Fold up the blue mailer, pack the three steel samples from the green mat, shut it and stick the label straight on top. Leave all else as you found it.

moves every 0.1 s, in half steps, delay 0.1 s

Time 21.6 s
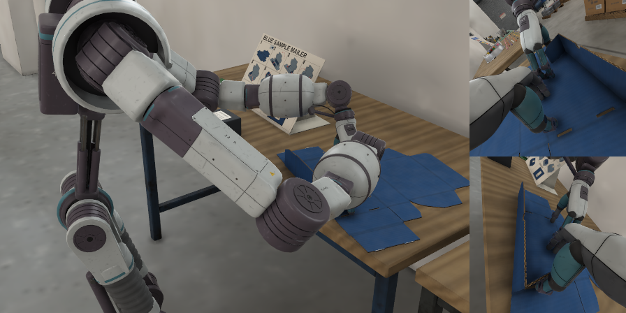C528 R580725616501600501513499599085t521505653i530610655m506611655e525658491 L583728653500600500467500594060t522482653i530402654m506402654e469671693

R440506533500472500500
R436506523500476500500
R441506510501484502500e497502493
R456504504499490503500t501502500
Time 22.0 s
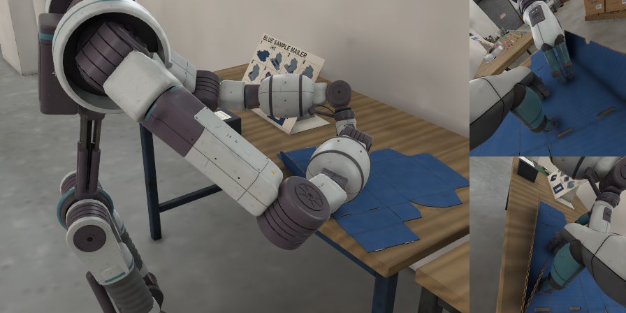C528 R566725622501600501494500600085t521505654i530610655m506610655e526659494 L583728653500600500467500594060t522482653i530402654m506402654e469671693

R501500502499492503500
R543492503501492502500
R570486500501492502500 Lt499500500
R576482495499490503500
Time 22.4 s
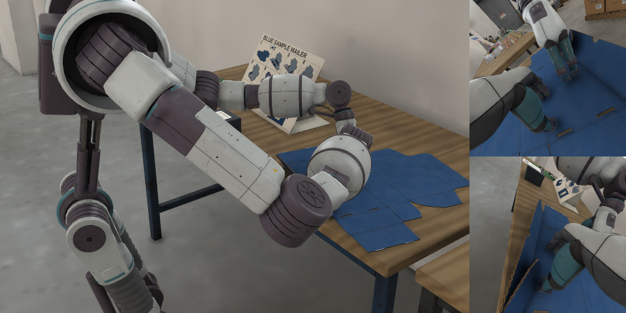C528 R568724622501600501487499599083t521507654i530610655m506610655e527658495 L583728653500600500467500594060t521482653i530402654m506402654e469671693

R576474484498488501500t500500499 Li500496501
R575468476500486500500t500499500
R574464466500486500500t500499500
R572464456501486502500 Lt498500501
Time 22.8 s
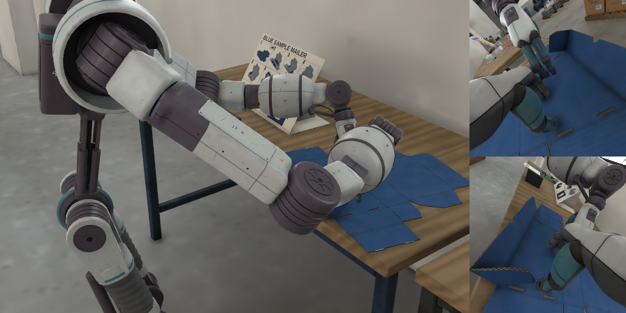C528 R583717618501600501478499598084t522506653i530610655m506610655e532654499 L583728653500600500467500594060t521482653i530402655m506402654e469672693

R568464446503488501500
R565464439503488501500e514468487
R564464435501490502500
R561464441501490502500
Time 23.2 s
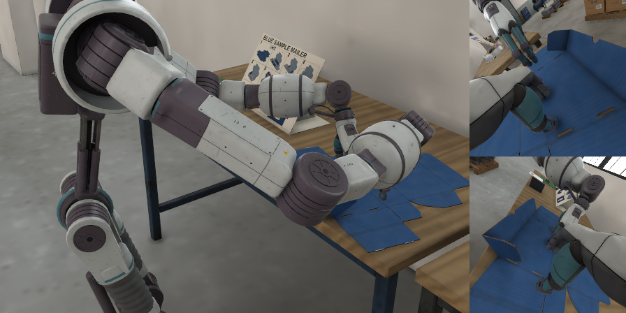C528 R596708606500600503469497595084t522506654i530610655m506610655e535648499 L583728653500600500467500594060t521482654i530402655m506402654e469671693

R539482464501494502500
R517498488
hold
hold
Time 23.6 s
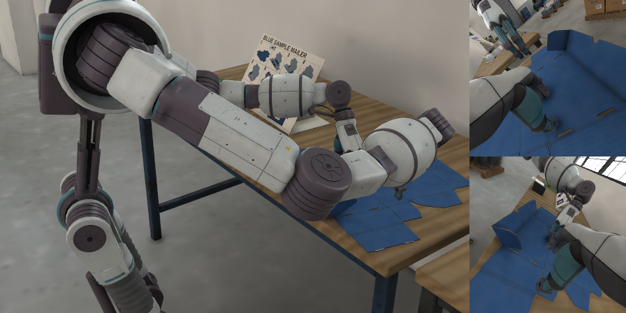C528 R602704600499600504466496594084t522506654i530610655m506610655e537645498 L583728653500600500466500594060t521482654i530402655m506402654e469671693

Li501495501
Lt499501500
R505508502
L496540502
hold
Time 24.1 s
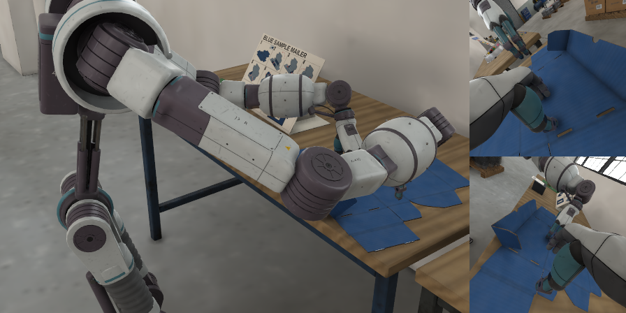C528 R602704600500600504466496594084t522506654i530610655m506610655e537644498 L583728653500600500466500594060t522482653i530402655m506402654e469671693

hold
Lt498500499
Rt500498500i499503500m500493498 Li500494500
Rt500492500i497509500m500473488
Rt500485500i494515499m501450463 Lt498500500
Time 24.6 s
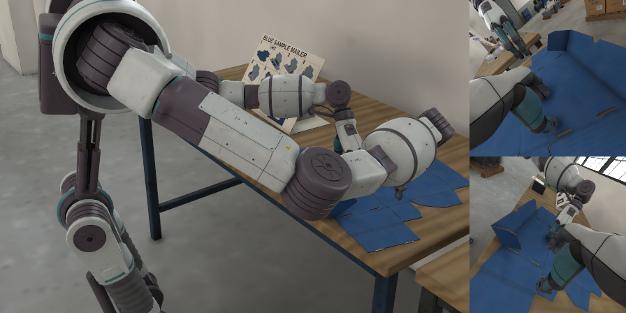C528 R602704600500600504466497594084t522505654i529612655m506605653e537644498 L583728653500600499466501594060t521482652i530402655m506402654e469672693

Rt500485499i493514498m502456447
Rt500489498i495509498m502476455 Lt498500501
hold
hold
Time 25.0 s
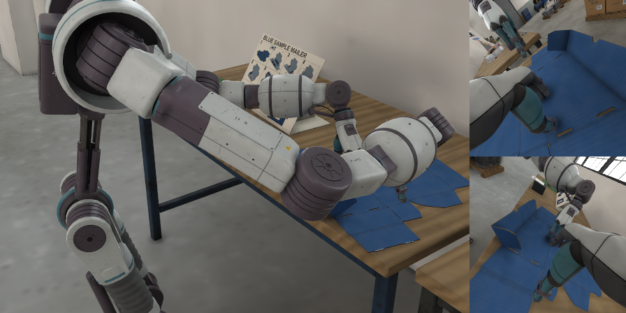C528 R602704600500600504466497594084t521488652i522629653m508555597e537644498 L583728653500600500466501594060t521482653i530402654m506402654e469672693

Rm500500498
Rt500502501i500498501 Li500495501
R512512502t500505501i500495501
R518518501501500502500t500508501i500492501 Lt498501501
R520520502t500510501i500491501
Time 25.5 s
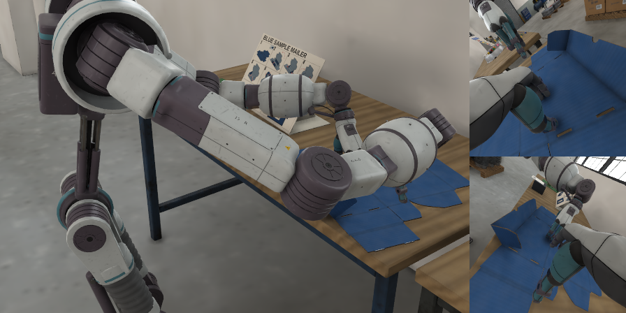C528 R603705600500600504466496594080t521489652i522624654m508554593e537645498 L583728653500600500466500594060t521482653i530402655m506402654e469671693

R522520501t500511501i500490500
R520520502i500490500
R520522500502500499500i500490500
R522522499t500502498i500490496
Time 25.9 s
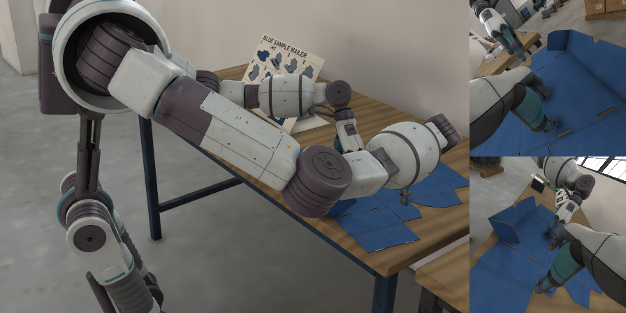C528 R607708600499600504466496594060t522502655i522611655m508554593e537645502 L583728653500600500466500594060t521482654i530402655m506402654e469671693

R522522499501500502500t500506499i500489491
R520520502t500509499i500495493
R520520502t500508498i501496492
R520520502500500500500t500509492i501497494
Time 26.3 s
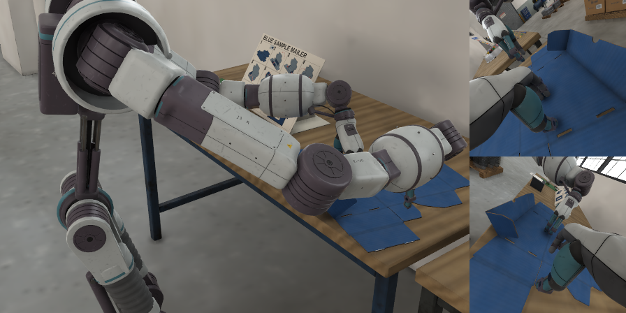C528 R610712600498600505466494594047t522509653i522599647m508554593e538646505 L583728653500600500466500594060t521482654i530402655m506402654e469671693

R522520501t501507491 Lt499501500i500494500
R520522502t500503494
R520522502503500501500t501503493
R520522502t500503499i501498499m500500499 Lt499501500
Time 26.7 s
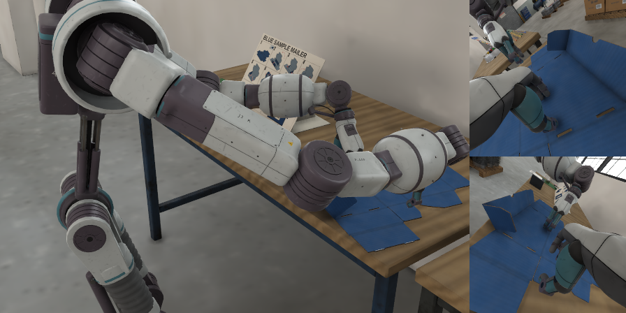C528 R614715600498600506466494594037t522518644i523596641m508554593e539647510 L583728653500600500466500594060t521482653i530402654m506402654e469671693

R520522502t500501498i500500499 Li501494501
R522520501t501501498i500501500
R522520499
R520520500500500500500t500500498m500500501
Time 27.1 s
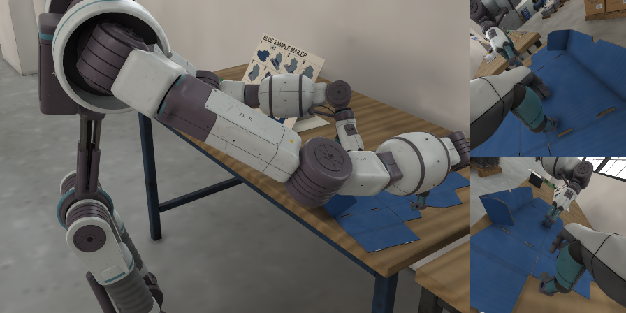C528 R617718600498600507466493594035t523520641i523596641m508554592e540647514 L583728653500600500466500594060t522482653i530402655m506402654e469671693

R520522500
R518524501
R512528503500500500500
R509532505
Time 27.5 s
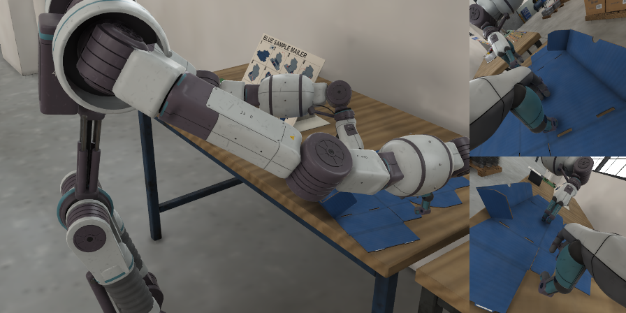C528 R620722600498600508466492594035t523520639i523596641m508554593e541647520 L583728653500600500466500594060t522482653i530402655m506402654e469671693

R506536504 Li500494501
R503540503
R503540503e501504517
R501528508
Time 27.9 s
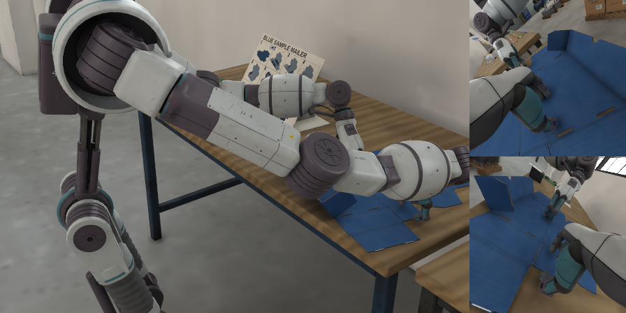C528 R620729600498600508466492594035t523520639i523596641m508554593e540649524 L583728653500600500466500594060t521482653i530402655m506402654e469671693

R500514515
R495512519501500502500 Li500494500
R495512519
R499512513
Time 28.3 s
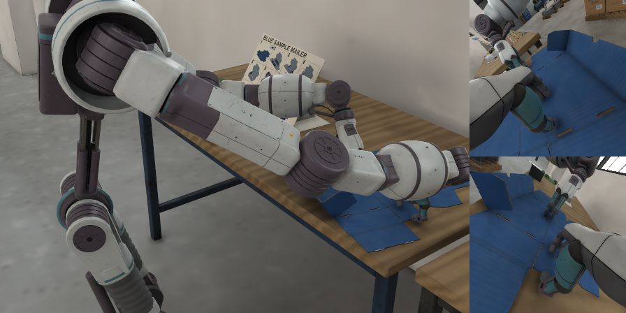C528 R620730602498600507466493594034t523521639i523596641m508554593e540649526 L583728653500600500466500594060t521482653i530402655m506402654e469671693

hold
Lt499501500
hold
R501512508t501501501 Li501493501
R501504508
R500494511
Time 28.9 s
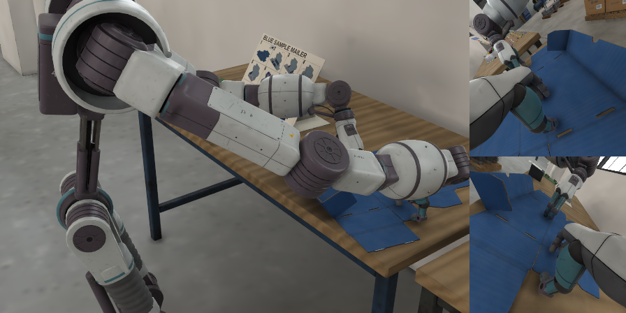C528 R620730603499600507466493594036t523519639i523596641m508554593e540649526 L583728653500600500466500594060t521483653i529402654m506402654e469672693

R500482511505500502500
R500468511509500505500t501503499
R498460512519500509500t500505498 Lt499501501
R498456516529500511500t500506498
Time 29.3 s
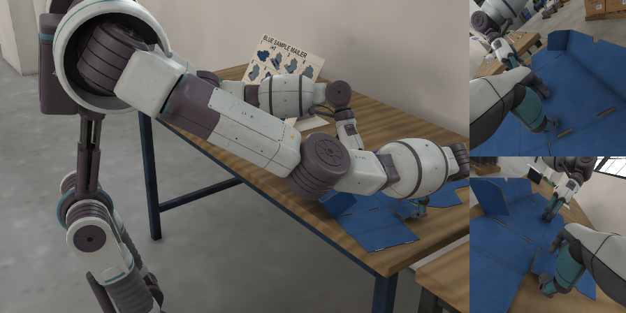C528 R619725604497600510466490594038t523517641i523596641m508554593e540649524 L583728653500600500466500594060t522482653i530402654m506402654e469672693

R496460517536498513500
R494464522539498514500t500506497
R493470529538500516500t500506497
R491474534538500516500
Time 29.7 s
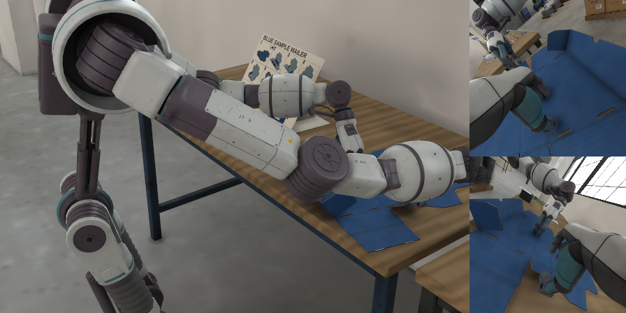C528 R618715606490594532467467588035t524520640i523596641m508554593e539650522 L583728653500600500466500594060t521483653i530402655m506402654e469671693

R490476537532500514500
R490482542526500510500t500500501e495512518 Lt499501500
R487490549513502505500t500499501e493512505
R485504557498508501500t500499501
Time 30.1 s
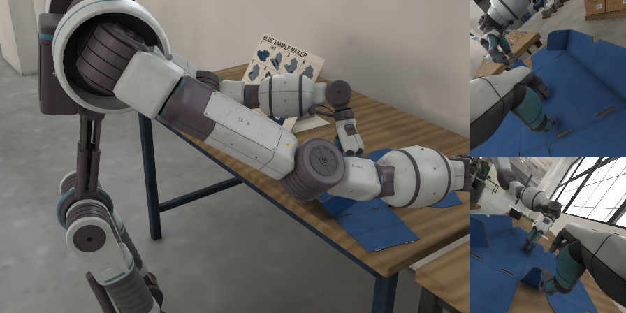C528 R615708614482584552471445579031t523524638i523596641m508554593e538653527 L583728653500600500466500594060t521482653i530402655m506402654e469671693

R486518558486516497500t499499501
R491532554481522495500t499499501
R496540545478526494500t499499501
R500542539479530496500t500499501
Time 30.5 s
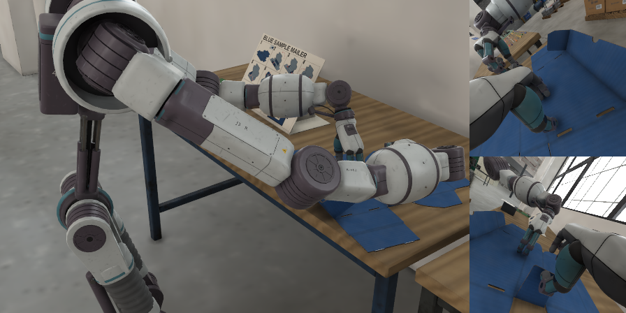C528 R612710625488588547478452585033t523522639i523596641m508554593e535657524 L583728653500600500466500594060t522482653i530402655m506402654e469671693

R502540534480532498500t500498501
R502542530480534498500 Lt498502500
R506544528482534499500e496500482
R507548525485534500500t501499499
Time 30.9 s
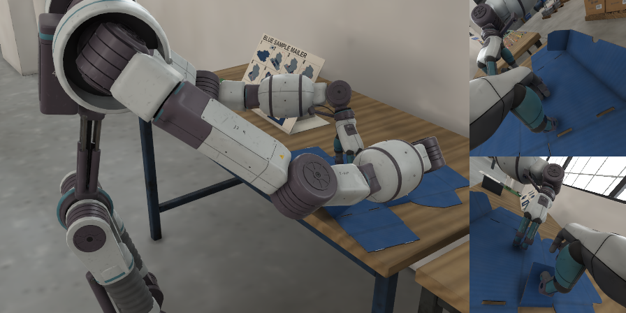C528 R612717632499594533497467594034t522520640i523596641m508554593e533659519 L583728653500600500466500594060t522482653i530402655m506402654e469671693

R507548521487528499500
R503546516491520500500
R503540512496514500500
R503534507t500500501
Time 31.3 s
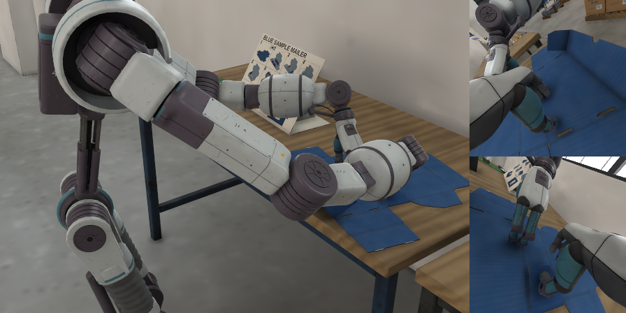C528 R613726636504597524516476596035t523520638i523596641m508554593e533659519 L583728653500600500466500594060t521482653i530402655m506402654e469671693

R499508498504494500500
R495474489509484500500
R497448477513478499500t502498502
R496432467513476499500e504484463
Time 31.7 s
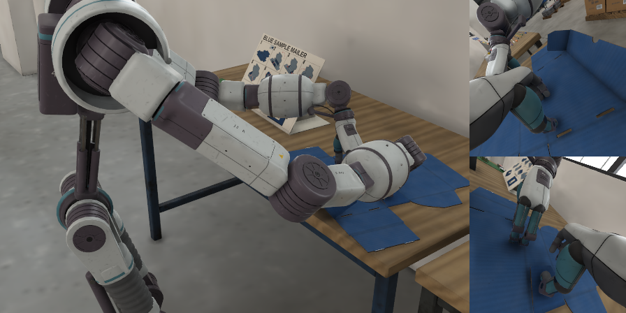C528 R611724635504597525514475596034t523521639i523596641m508554593e533659517 L583728653500600500466500594060t521482653i530402655m506402654e469672693

R488442453509470500500 Lt498502501
R483450442503466503500
R481466432499466503500t500501500
R484478422496468502500 Li500493500
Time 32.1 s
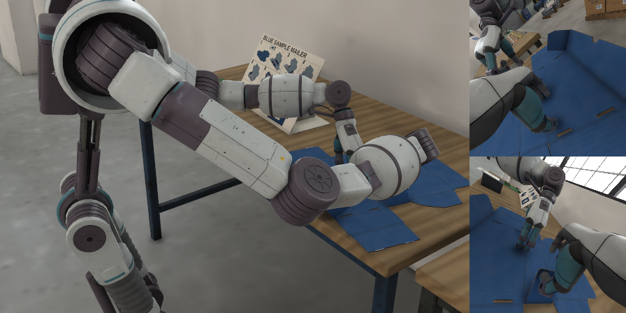C528 R608711626500595531495469595035t524519640i523596641m508554593e533656509 L583728653500600500466500594060t521482653i530402655m506402654e469671693

R485494415492472501500
R489506409487476501500e501476456
R493520405484480498500e500476454
R498528405484484498500e496480456 Lt499503500
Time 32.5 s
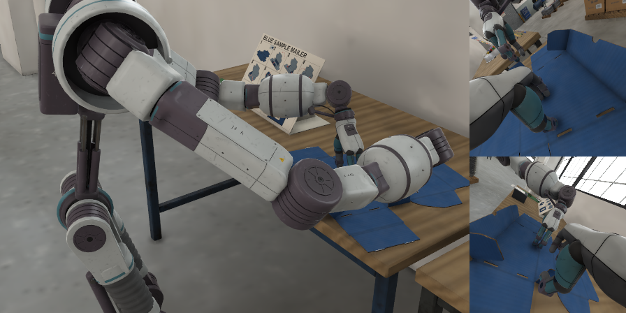C528 R604708609495597525476474594034t524520640i523596641m508554593e533652500 L583728653500600501466500594060t521482654i530402654m506402654e469671693

R500538410484488498500
R506542413487492499500 Li500494501
R509550420488494498500
R514554426490498498500
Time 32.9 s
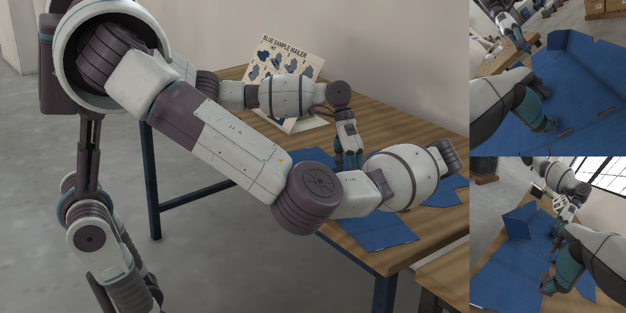C528 R603714589496599515467484593034t524520640i523596641m508554593e531650492 L583728653500600500467500594060t521482653i530402654m506402654e469671693

R513556435491500500500
R514556442491500500500
R509552461e497502497
R506544484
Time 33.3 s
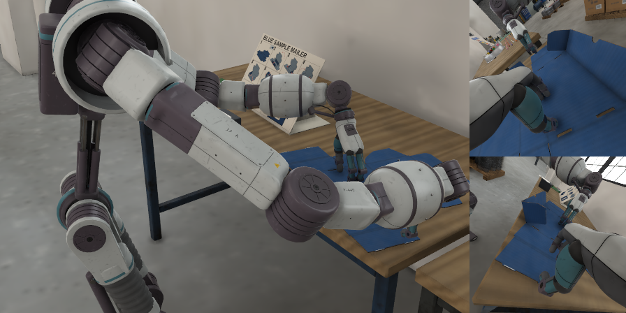C528 R605725574497600509466490594034t524520640i523596641m508554593e529651488 L583728653500600500467500594060t521482653i530402655m506402654e469671693

R502526504
R498514516
R497510519 Li500493501
R497510519
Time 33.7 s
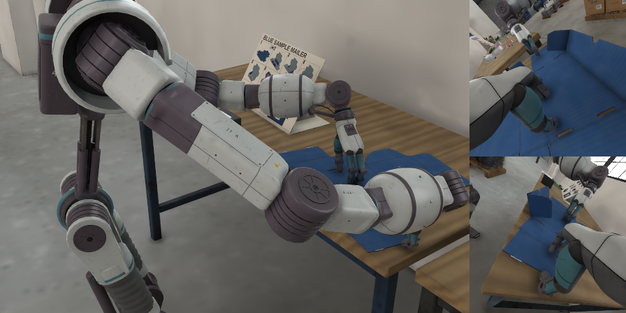C528 R605729573498600508466492594034t523520639i523596641m508554593e529651489 L583728653500600500467500594060t521482653i530402655m506402654e469671693

R497510514t499500500 Li501493501
R500510511 Lt499502500
hold
Rt498503499
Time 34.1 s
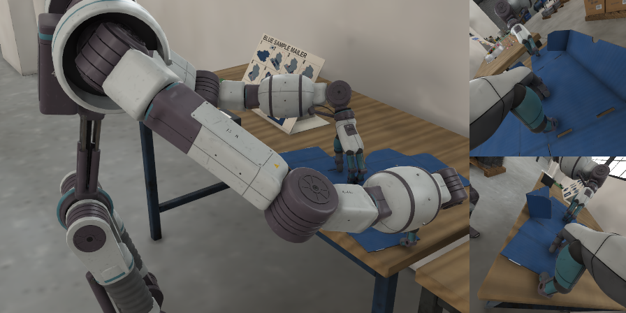C528 R605729574498600507466493594037t524518640i523596641m508554593e529651489 L583728653500600500466500594060t521483653i530403655m506402654e469671693

R501508508 Li501492500
R500502511 L496542502
R499492513t498504499 L496546502
R500480515 Lt499501501i501492501
R500472515505498502500
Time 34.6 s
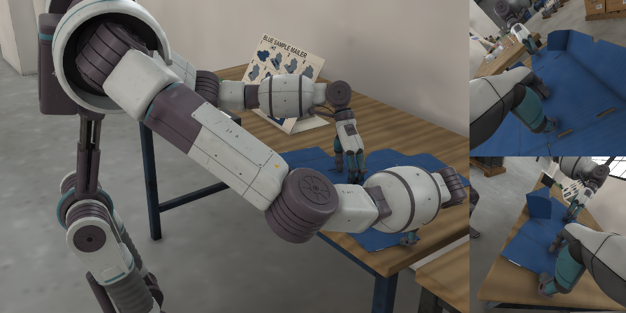C528 R604729575498600507466492594037t523518640i523596641m508554593e529651489 L583728653500600500466500594060t521483653i530402654m506402654e469671693

R499468518511498504500t498506497
R498466520513500505500t498507497
R496462526514500507500 Li500491501
R496458530517498508500t499507496 Lt498500500
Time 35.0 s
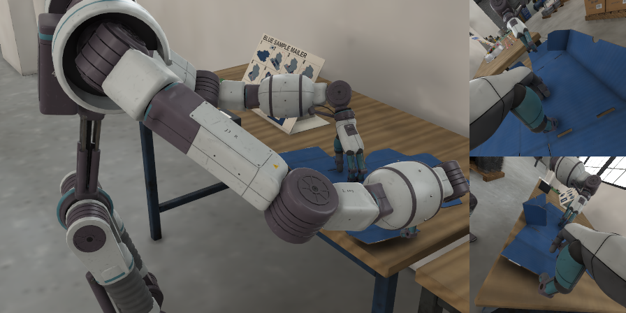C528 R604721576497599513466487593037t523518640i523596641m508554593e528650487 L583728653500600500466500594060t522483653i530402654m506402654e469671693

R493454538518498507500t499507496e502498499
R491454545518500507500e502498499
R488450549518500507500
R489444550518498507500t499502500
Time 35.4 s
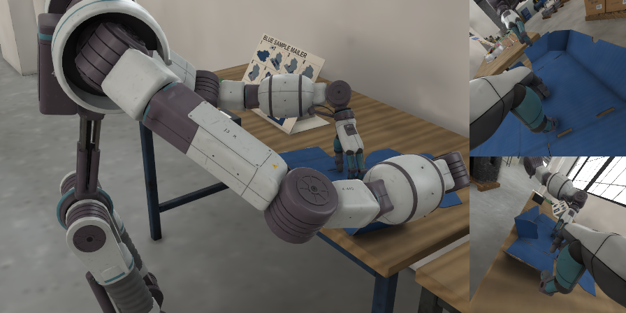C528 R601711582493597523467476591031t523523637i523596641m508554593e528649486 L583728653500600500466500594060t521482653i530402655m506402654e469671693

R487444556519498509500t499501501
R484446564519500509500t499500501
R481454572519500509500t499500501
R478462579518500507500t499499501e501516523
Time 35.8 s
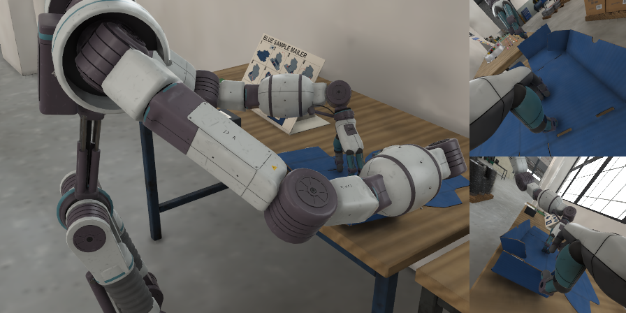C528 R597698593488593535468463587032t522523638i523596641m508554593e528651487 L583728653500600500466500594060t521482653i530401655m506402654e469671693

R477478582516500506500e501518528 Lt499502501i501492500
R477488582516500506500t499499501e501522532
R479498577513500505500
R484502559511500504500t500499501
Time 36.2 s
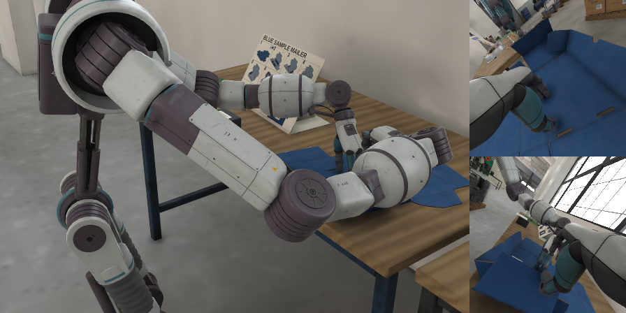C528 R591691610484587546470451582033t522522639i523596641m508554593e529654493 L583728653500600500466500594060t521482653i530401654m506402654e469671693

R502500510
R521500458 L496546502t499502500
R532500429t501499500
R532502427e497486468
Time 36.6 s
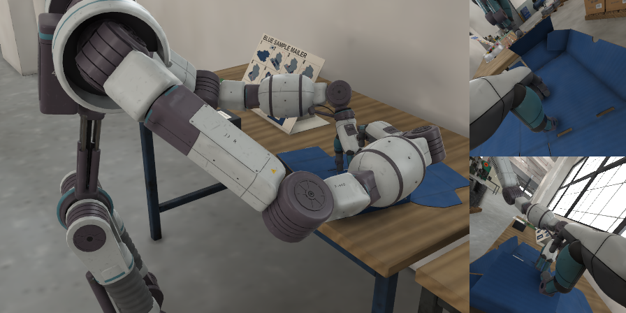C528 R590690613483585550470448580034t522521639i523596641m508554593e528656494 L583728653500600501466499594060t522482654i530401654m506402654e469671693

R532500434498500501500t502499500e501480471 Li500493501
R529498442493498499500e504476474
R524496455485500496500e508470477
R519496463478500494500e512466477
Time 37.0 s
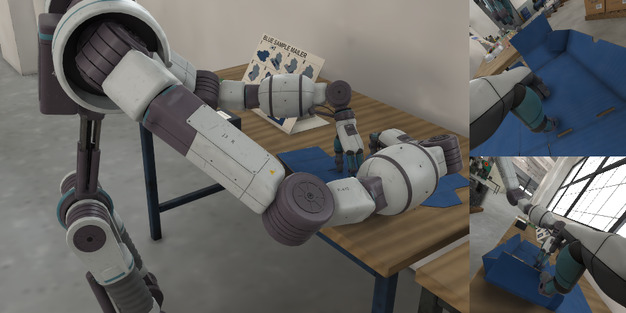C528 R595689598484586548470449580035t523520639i523596641m508554593e527653488 L583728653500600500466500594060t522482653i530402654m506402654e469671693

R518492471473500492500
R516496476472500490500
R513496485482500493500
hold
